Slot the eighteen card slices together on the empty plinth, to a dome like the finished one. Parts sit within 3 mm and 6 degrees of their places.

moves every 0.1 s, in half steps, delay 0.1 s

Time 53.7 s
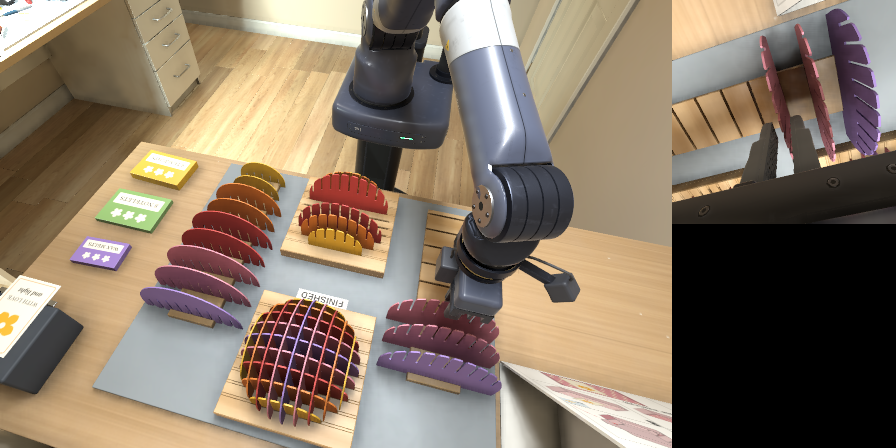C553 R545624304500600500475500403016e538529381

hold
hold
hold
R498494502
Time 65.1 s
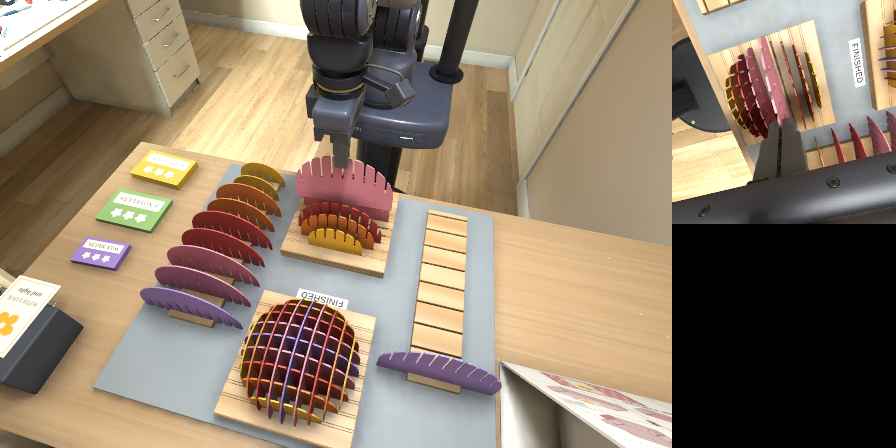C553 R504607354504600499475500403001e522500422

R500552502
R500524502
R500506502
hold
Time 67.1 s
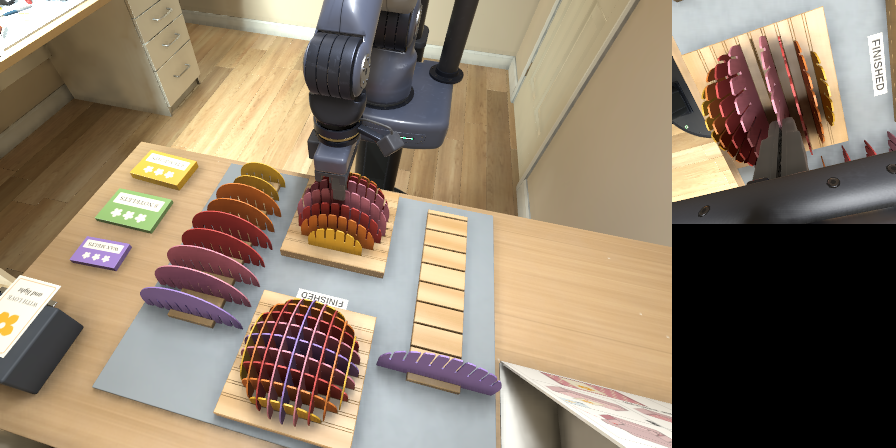C553 R504619353504600499475500403001e520504414

R504510500502500506500
R502508500500500504500
R500506502
hold
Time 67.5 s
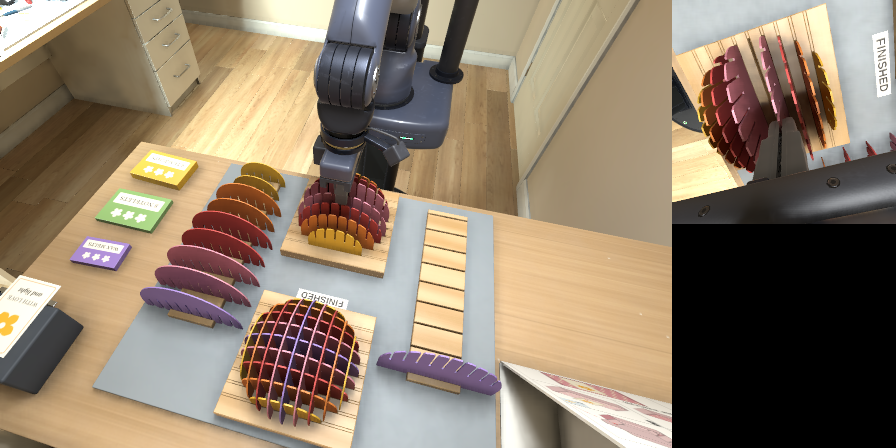C553 R505621353500600500476500403001e521504413

hold
R500502502500500500510
R500502502500500500509
hold
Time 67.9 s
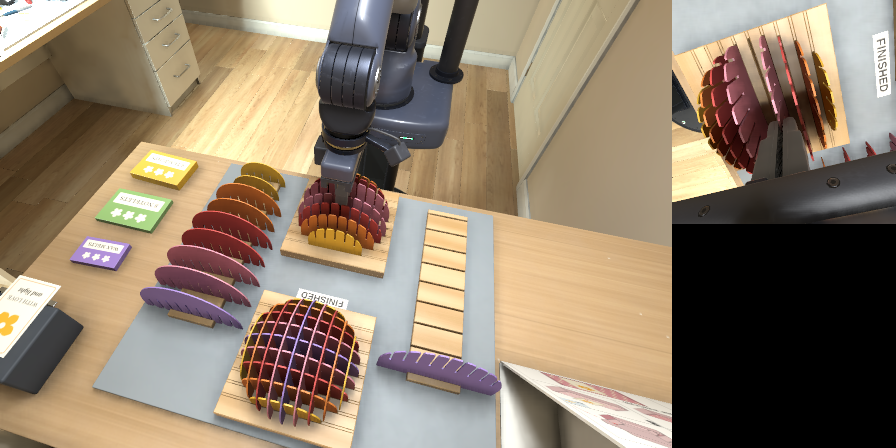C553 R505622353500600500476500403010e521504413

hold
R498486502
R498466502
R504450492500500500514
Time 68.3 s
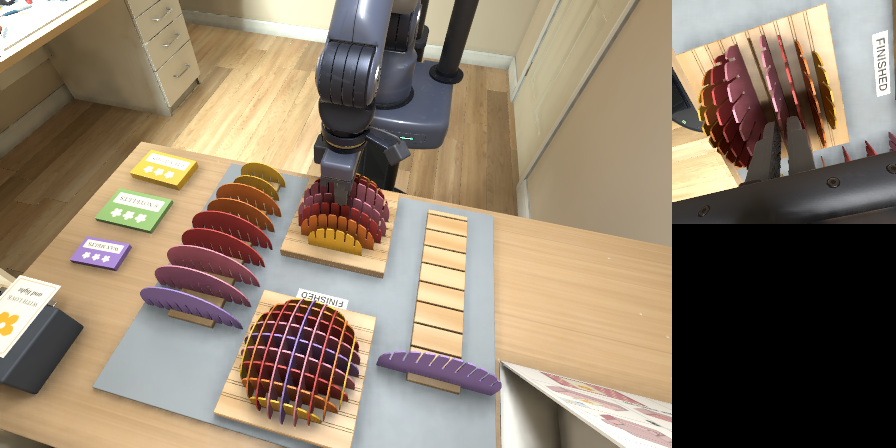C553 R505617353500600500476500403010e521503415

R513448476
R525456453
R537464431
R544470413
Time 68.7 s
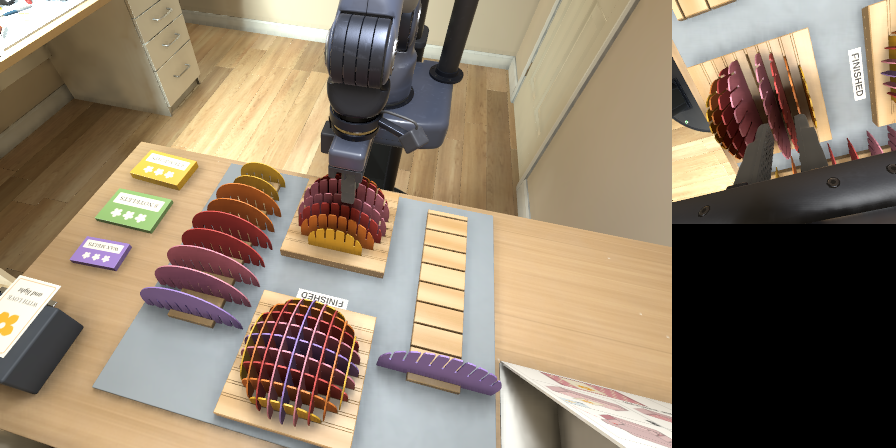C553 R510609343499600500476500403024e524504413

R548478407
R548486409500500498500
R548490407
R546496409
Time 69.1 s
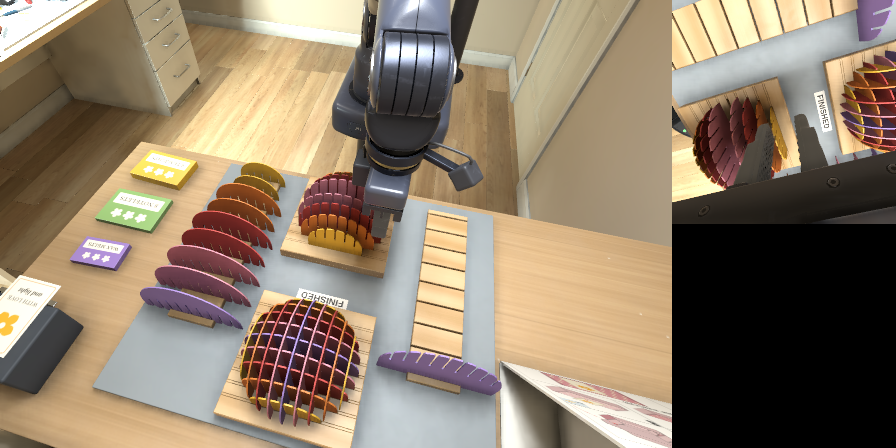C553 R522605320500600501476501403024e527512399

R548500409
R548504407
R548506405
R546514409
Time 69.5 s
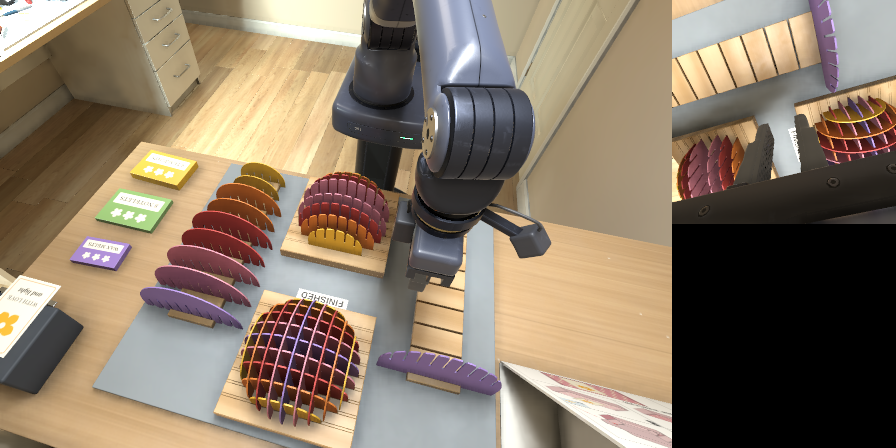C553 R533607299500600501475501403024e531526383

R544522411
R535528429
R523536454
R511526476
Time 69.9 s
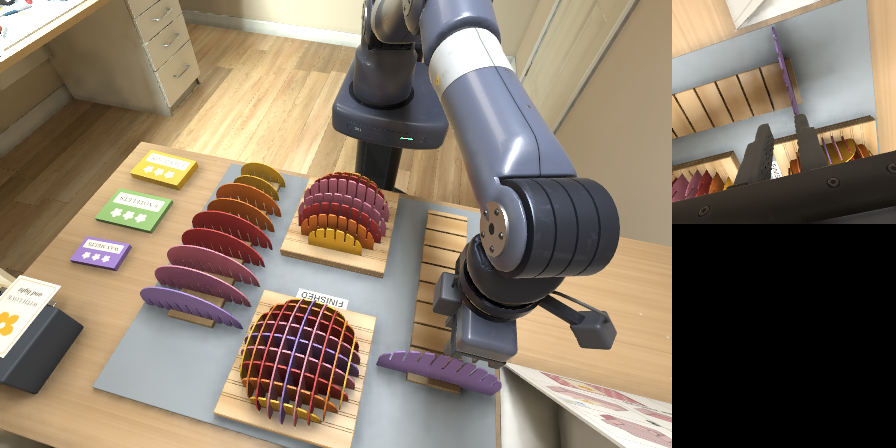C553 R539613286500600501475501403024e535547370

R504510492
hold
hold
hold
